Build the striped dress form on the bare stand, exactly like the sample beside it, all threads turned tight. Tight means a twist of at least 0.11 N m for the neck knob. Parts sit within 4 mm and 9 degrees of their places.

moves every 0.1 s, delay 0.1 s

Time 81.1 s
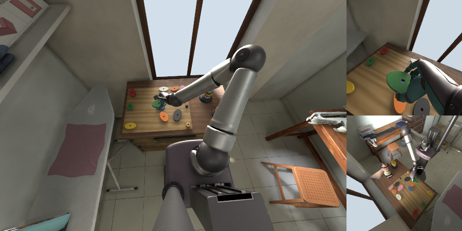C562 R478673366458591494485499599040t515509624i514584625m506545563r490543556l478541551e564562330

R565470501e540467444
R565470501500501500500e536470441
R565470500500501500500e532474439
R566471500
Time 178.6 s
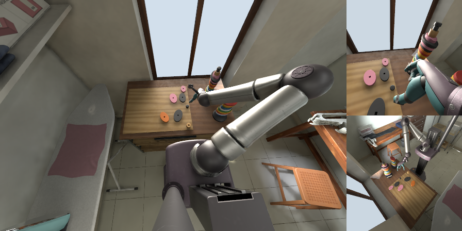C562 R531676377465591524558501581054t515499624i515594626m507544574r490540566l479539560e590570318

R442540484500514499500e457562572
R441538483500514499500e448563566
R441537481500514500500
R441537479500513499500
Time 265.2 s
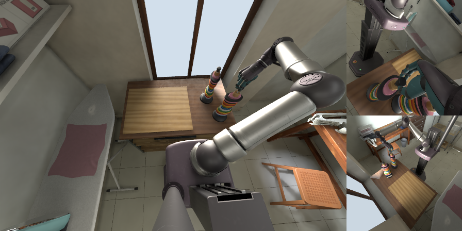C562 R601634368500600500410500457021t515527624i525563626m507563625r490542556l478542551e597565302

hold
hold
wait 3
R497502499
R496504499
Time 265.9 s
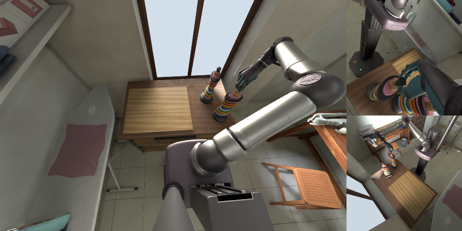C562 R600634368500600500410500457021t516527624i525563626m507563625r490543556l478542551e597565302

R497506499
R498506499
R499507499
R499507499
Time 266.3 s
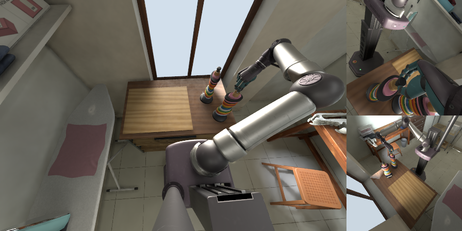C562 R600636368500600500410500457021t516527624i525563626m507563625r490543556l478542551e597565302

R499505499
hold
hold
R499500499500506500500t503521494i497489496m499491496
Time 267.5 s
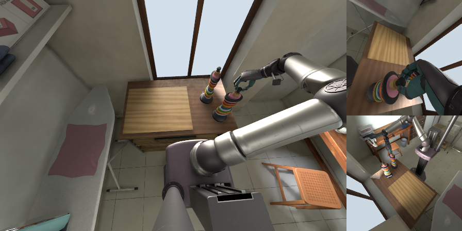C562 R600638369500600499412501548020t516527624i524563625m506562625r490543556l478542551e595554286

R500501498501568500500
R500501498501568500500t502526491
R500501498500567500500
R500501497500560499500
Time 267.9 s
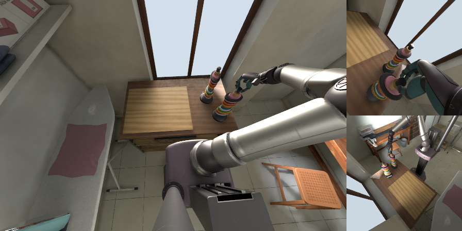C562 R601638369499600499480501598020t516527624i524563625m506562625r490543556l478542551e576537278

R500502497500552499500
R499502497500546499500e448484518
R499501497500540499500
R499501498501535500500e456493522
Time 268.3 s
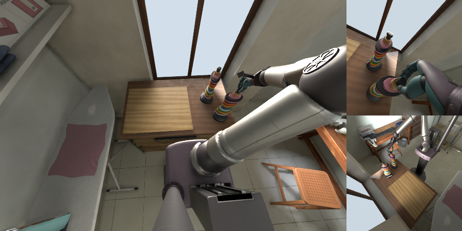C562 R601638368500600499535501593020t516527624i524563625m506562625r490543556l478542551e559531283

R499501498501531500500e459495523
R499502498500529500500e461498524
R499502498499529500500e461500525
R499502498499532500500e460503526
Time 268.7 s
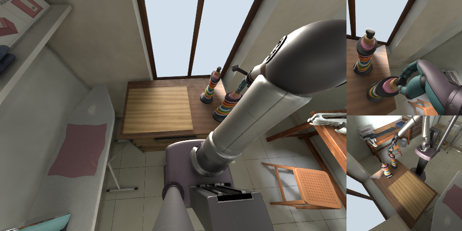C562 R601638368499600500562500578020t516527624i524563625m506562625r490543556l478542551e549530288

R499502498499535499500e461506527
R499502497499538499500
R499502497499545499500
R499502497499554499500
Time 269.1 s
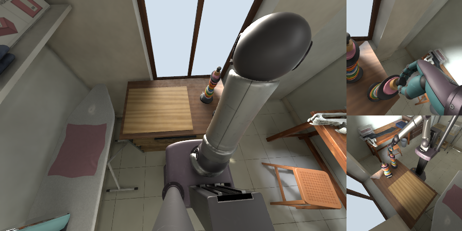C562 R601638368499600501591501542020t516528624i524563625m506562625r490543556l478542551e534532299

R498502498499562499500
R498502498499566499500
R498502498499567499500t501525491e485535553
R498502498499568500500
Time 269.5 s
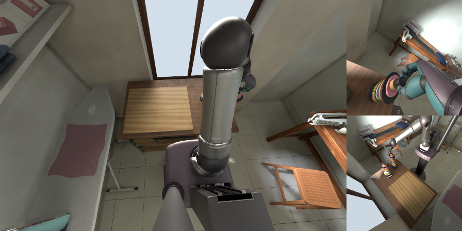C562 R601638368500600501598500481020t516527624i524563625m506562625r490543556l478542551e526538310

R497502498499568500500
R497502499499568501500
R497502499499554501500
R497502499499533501500
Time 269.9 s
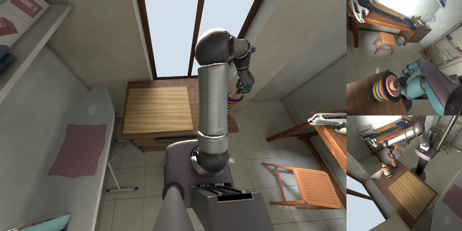C562 R601638367501600501551500414020t515527624i524563625m506562625r490543556l478542551e528553329

hold
R498502498499505501500
hold
hold
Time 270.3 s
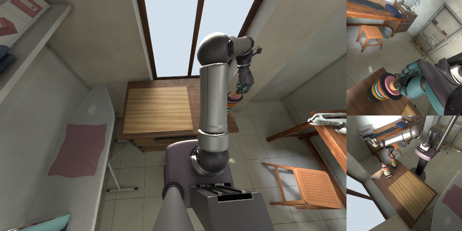C562 R600638367501600500540500408020t515527624i524563625m506562625r490543556l478542551e529555331

hold
R498502499500498501500t501518495i499490497m500492497
R498502499500497501500t500505499i500497499m500498499
R498502499500494501500t500499500i500501500m500501500
R498502499499488500500t500497500i499504500m500503500
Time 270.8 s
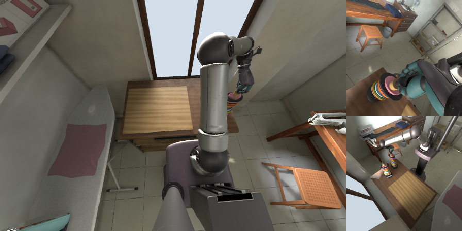C562 R601638367500600500541500409021t516527624i524563625m506562625r490543556l478542551e529555331

R498502499499471500500t499495500i499506500m500507500r500500501
R499501499500453500500t499494500i499508500m500510500r500497503l500500503
R499499499500440500500t499497500i500506500r500498506l501498505
R499498498500435500500i500503500m500503500r500499504l501497504
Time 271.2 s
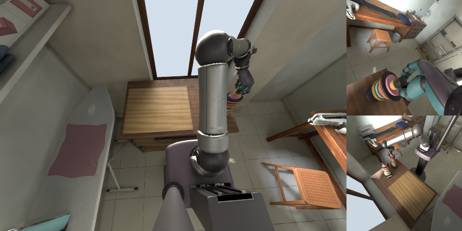C563 R600639367500600500563500422033t515522624i523570626m506569625r490542557l478542552e526551327

R499498499500433500500t500501500i501500500r500500506l501498504
R500499500500432500500i500499500l500500503
R500499500500432500500t500501500i500499500r500500504l500500503
R499499499500434499500
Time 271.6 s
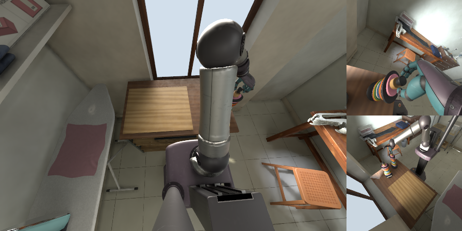C562 R601639368499600500600501496036t515521624i524572626m506572625r490540564l479540558e527536307

R499499499501443499500
R500498499501454499500l500500501
R500498500501462500500
R501498500501466500500
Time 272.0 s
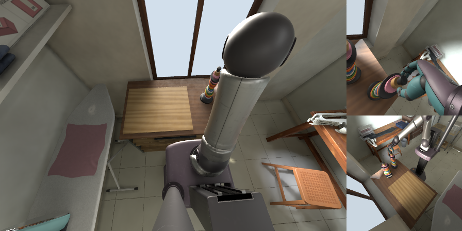C562 R600639368499600499586501551036t515521624i524572626m506572625r490540566l478539559e535531298

R501498499501469500500e538495474
R501498498501470499500
R501498499501471499500e537500476
R501498499501471500500
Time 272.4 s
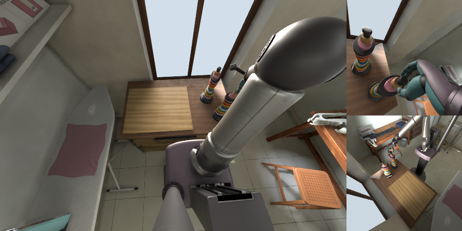C562 R600639368499600499562501579036t515521624i524572626m506572625r490540566l478539560e548530289

R501498499500470500500e538506478
R501498499500464500500
R500499499500459500500e548514478
R500498500501453501500
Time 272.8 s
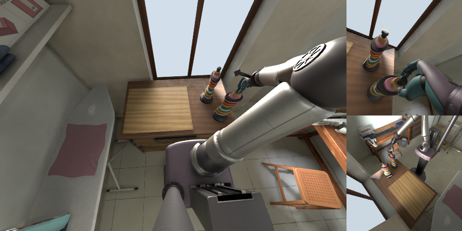C562 R600639368500600499526501597036t515521624i524572626m506572625r490540566l478539560e565532280

R500498500501445501500
R500498500501439501500
R501499499501434500500
R501499498501433500500
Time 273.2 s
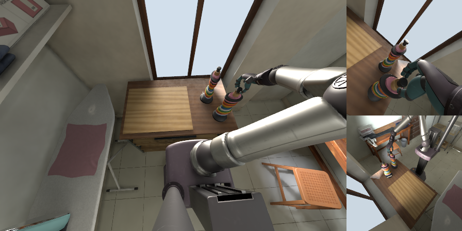C562 R600638368500600499473501596036t515521624i524572626m506572625r490540566l478539560e579539276

R501500498501433500500
R500500498500433500500
R500501499499433500500
R500501499499433500500
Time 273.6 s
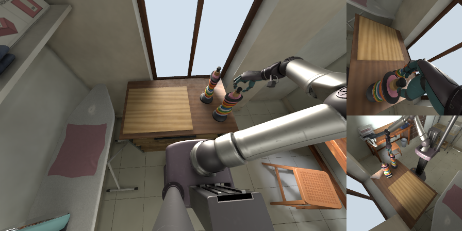C562 R600637368500600501414500551036t515521624i524572626m506572625r490540566l478539560e595552281

R499501499499433500500
R499501499499441500500
R499500499498460499500
hold
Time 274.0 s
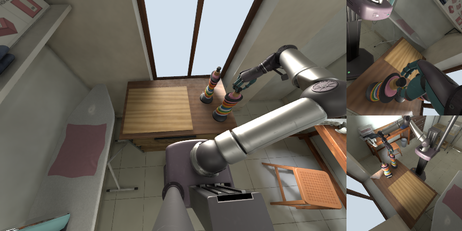C562 R600638368499600502402499479036t515521624i524572626m506572625r490540566l478539560e600564296

hold
hold
hold
R499500499500501500500t500503500i500496500m500497500
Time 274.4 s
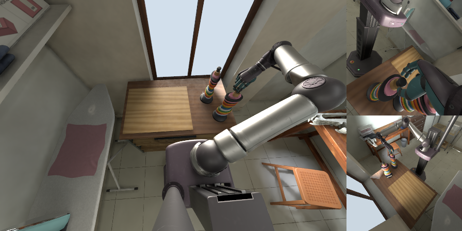C562 R600638368500600500407500462036t515521624i524572626m506572625r490540566l478539560e599566300

R499500499500502500500t500505500i500495500m500496500
R499500498500503500500i500494500m500496500
R499499498500503500500t500504500i500494500m500496500
R499499499500504500500t500504500i500494500m500496500
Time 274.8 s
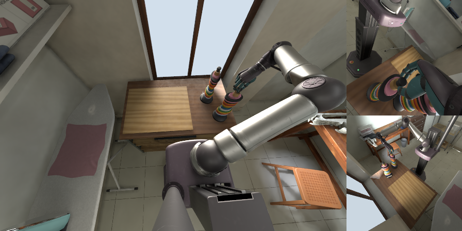C562 R600638368500600500407500464027t515525624i524566626m506568625r490540566l478539560e599566300

R498499499500505500500t500499500i500494500m500496500
R498499499500507500500i500500499m500495500
R499499499500511500500t501506499i499496499m500499500
R500500499501528499500t502517496i499492498m500496498r500500498l501500498
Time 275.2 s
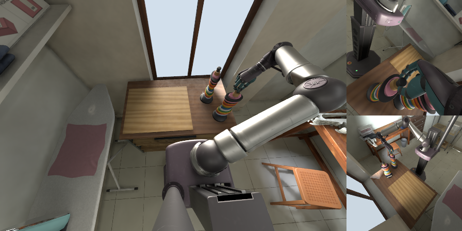C562 R600638368500600500405499470025t515524625i524564626m506564626r490540566l478539560e599565299

R500500499500548499500t503525492i498487496m499492496r500500497
R499499498500563500500t502523493l501500497
R499499499500570500500t503524492i497486495m499490496r500500497
R499499499501571500500t504526491i497485495m500489495r500500497l501500498
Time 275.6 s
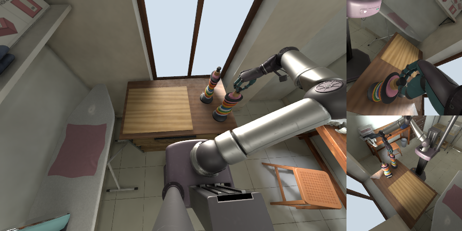C562 R600638368500600499402500522021t514528624i524563626m506564625r490540563l479539557e597556286

R499500499501572500500l501500498
R499500499501572500500r500500497l500500498
R499500499501572500500m500490496l500500498
R500500499500569499500
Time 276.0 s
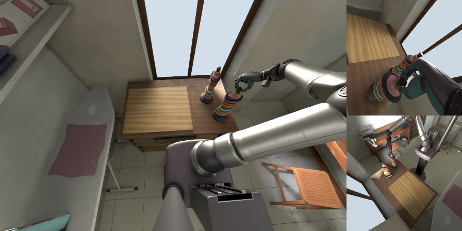C562 R600638368500600499441500581020t514528624i524563626m506564625r490540560l479539555e588545278

R499501498500565499500r500501498l500501498
R499500498500556499500
R499500498501545499500
R500500498501535499500m499489496r500501499l500501499e456488520
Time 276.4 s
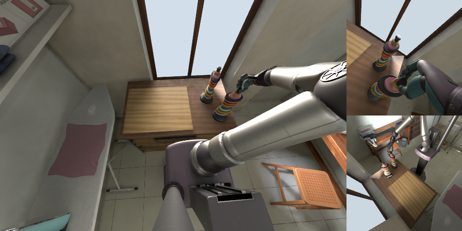C562 R600638368499600499513501599020t513528624i524563626m506564625r490541558l479540553e567533279

R500500498500530499500
R499501498500529500500e462495523
R499501499499529500500t505525491r499501499l500501499
R499501499499529500500e462500524
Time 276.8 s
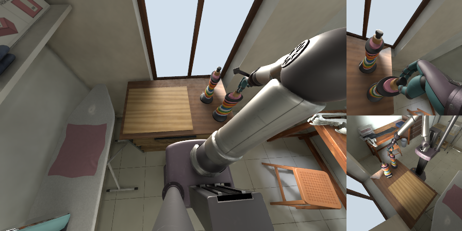C562 R600638368499600500550500587020t514529624i524563626m505564625r490542557l478541552e553530285

R499500499499528499500
R499500498499528499500e467504522
R499500498499530499500
R499501498498539499500
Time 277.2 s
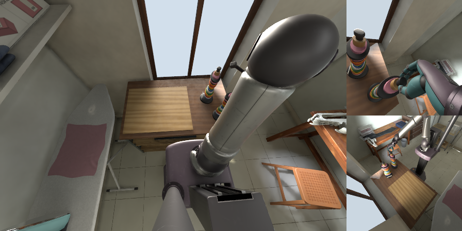C562 R600638368499600501578500563020t514529624i524563626m505564625r490542556l478542551e539530294

R500501499498549499500e462516538
R499500499498559499500
R500500499498566499500
R499500499498569499500
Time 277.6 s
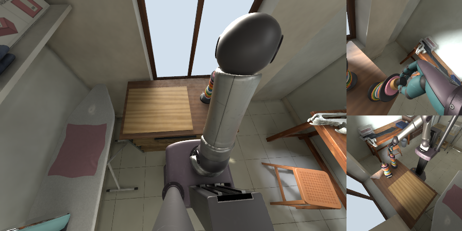C562 R601638368499600501599501512020t515529624i524563626m505564625r490542556l478542551e528536307

R499501499498571500500
R499501499499571500500
R499501499499572500500
R498501499499571501500
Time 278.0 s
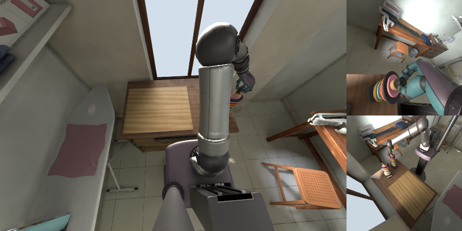C562 R601638368500600501583500444020t515528624i524563626m505564625r490542556l478542551e525546321

R499501499499571501500
R499501499499571502500t503525491i498484494r500501500
R499501499499571502500
R498501500499557502500
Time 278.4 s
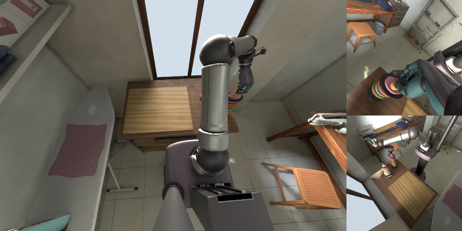C562 R601638368501600501516501401020t515528624i524563626m505564625r490542556l478542551e534559335

R498501500499535501500
hold
hold
hold
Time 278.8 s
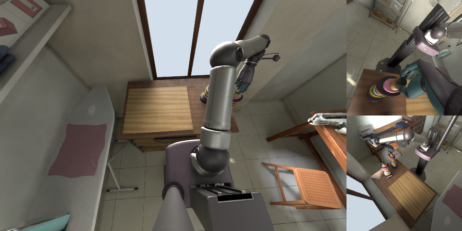C562 R601638368501600500465500406020t514528624i525563626m505564625r490543556l478542551e543566339

hold
R499501499500498501500t502518495i497489497m500492497
R499501499500497501500t501505499i499497499m500498499
R498501500500494501500t500499500i500501500m500501500
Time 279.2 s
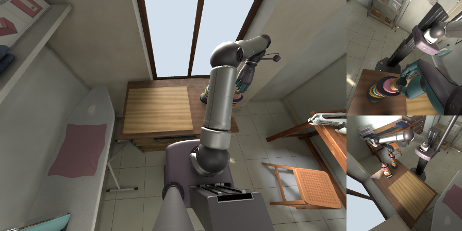C562 R601638368500600500465500406021t514528624i524563626m505564625r490543556l478542551e543566339

R498501500500487500500t500497500i501503500m500503500
R498501500500470500500t500495500i500506500m500505500
R499500499500451500500t500494500i500509499m500508500r500500503l500500503e470479488
R499499499500437500500t500496500i499508499r500499504l501498505
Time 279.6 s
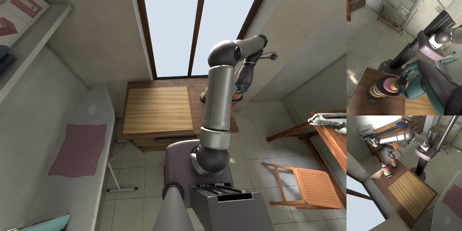C562 R600639368500600500492500400032t515523624i525569626m505569625r490543557l478542551e538563337

R499498499500431500500t500499500i499503500m501503500r500496505l501497506
R499498499500428500500m501500500r500498505l500499503
R499498499499428500500i500498500r500501504l500500502
R499498499499428499500i500499500r500501503l500500502
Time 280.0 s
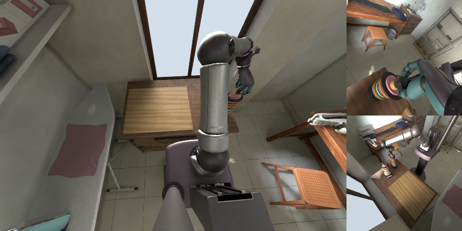C562 R601639368499600501565501424036t515521624i524572625m506572625r490541563l478540557e527551326

R499499500499428499500r500500502
R499499500500428499500
R499499500500429499500r500499501l501500501
R498499499500433499500
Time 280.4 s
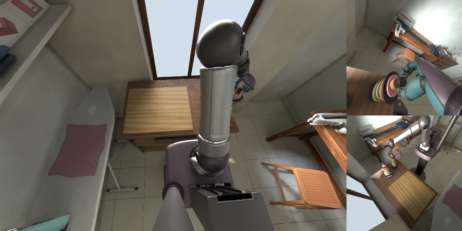C562 R601638368499600500600501494036t515521624i524572625m506572625r490540565l478540559e526538310

R499500499500439500500r500500501
R499499499500446500500l500499501
R500498500501455500500
R500497499501463499500
